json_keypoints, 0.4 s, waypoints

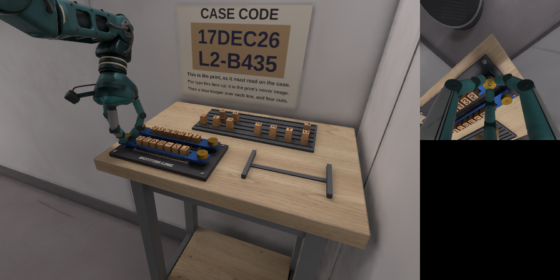R 395 322 51, 3 5 -100, 43 90 6, 20, tips 0 -18 152, 16 9 152, -16 9 153. Base. Camera 371 -286 354, 34 80 -50, 92 -40 -1
{"arm": {"points": [391.9, 315.2, 170.9, 386.7, 303.7, 49.9, 403.7, 339.5, 52.3], "thumb": [0.0, -18.2, 152.3], "index": [15.9, 9.2, 151.7], "middle": [-15.6, 9.0, 152.5]}, "base": [0.0, 0.0, 0.000]}

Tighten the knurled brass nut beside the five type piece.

{"arm": {"points": [388.5, 318.9, 170.7, 383.2, 318.7, 50.2, 407.5, 322.9, 51.6], "thumb": [0.0, -8.8, 148.6], "index": [6.0, 3.2, 146.8], "middle": [-3.7, 2.0, 146.4]}, "base": [0.2, 0.0, 0.000]}
